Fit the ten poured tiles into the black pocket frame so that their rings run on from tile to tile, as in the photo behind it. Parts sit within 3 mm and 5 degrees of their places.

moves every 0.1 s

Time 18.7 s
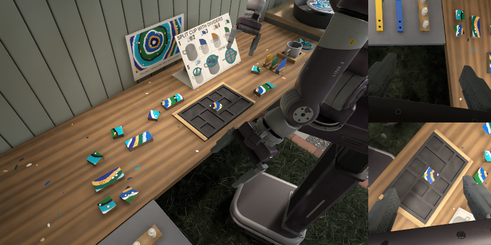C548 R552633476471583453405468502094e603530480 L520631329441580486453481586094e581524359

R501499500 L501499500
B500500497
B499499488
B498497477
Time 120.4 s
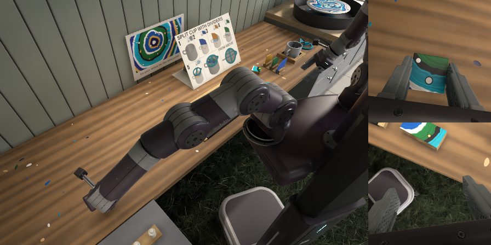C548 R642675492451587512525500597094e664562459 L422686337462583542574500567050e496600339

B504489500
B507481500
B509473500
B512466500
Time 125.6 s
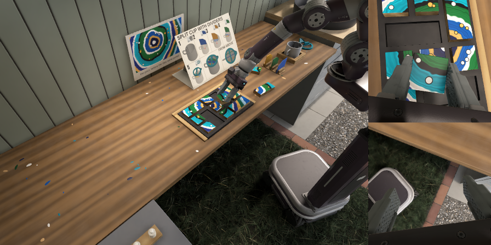C548 R744675569451587512525500597094e764562536 L541690463451582472451500587050e613589463

L511508521500483500500e493509523
Re500499500 L510511519500485500500e494513520
L507514514500489500500e494515516
L505516509501492500500
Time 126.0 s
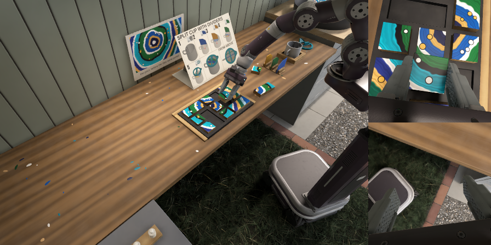C548 R744675569451587512525501597094e764562536 L544695470458582461434501575050e610595472

L503514504
L501509501
L501505499
L501503499
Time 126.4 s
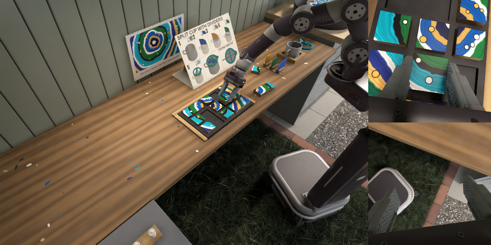C548 R744675569451587512525500597094e764562535 L544699471458582461432500574050e609598474

L501501499500500501500
L500500499
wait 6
L500499499
hold
hold
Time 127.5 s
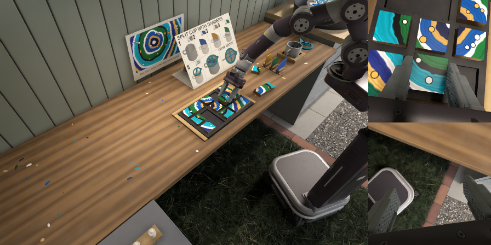C548 R744675569451587512525501597094e764562535 L544700471458582461432500574050e609599474

hold
L502500500500499499500
L503502500
L503504500500500499500
L502505500
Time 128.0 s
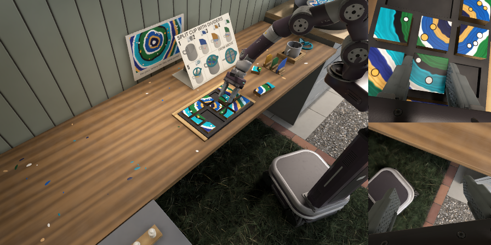C548 R744675569451587512525501597094e764562535 L545701471459582461432501573050e608600474

L501505500
L501505499
L500504499
L500503499
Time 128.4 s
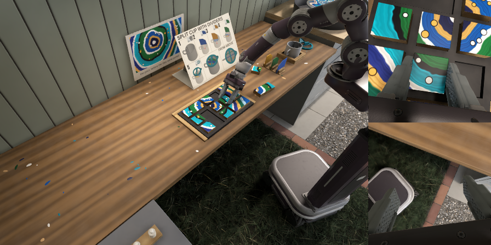C548 R744675569451587512525501597094e764562535 L545703471459582461432501573050e608602474

hold
hold
L501500499500500500510
L501500499500500500505
